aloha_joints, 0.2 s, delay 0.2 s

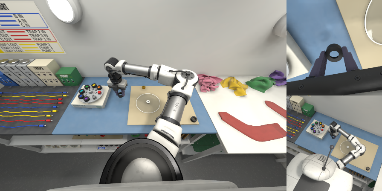R joints 37 94 -89 109 -85 90 -94, 691 142 100, -1 -1 -100, -24 -97 1, 36. Torso joints 638. Base. Head -2 50. Camera 247 -3 605, 64 -2 -76, -3 -100 0
[0.646, 1.645, -1.559, 1.901, -1.490, 1.567, -1.643, 0.33, 0.638, 0.000, 0.000, 0.000, -0.033, 0.870]

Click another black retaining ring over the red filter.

[0.348, 1.659, -1.554, 1.644, -1.483, 1.588, -1.601, 0.21, 0.634, 0.000, 0.000, 0.000, -0.032, 0.869]
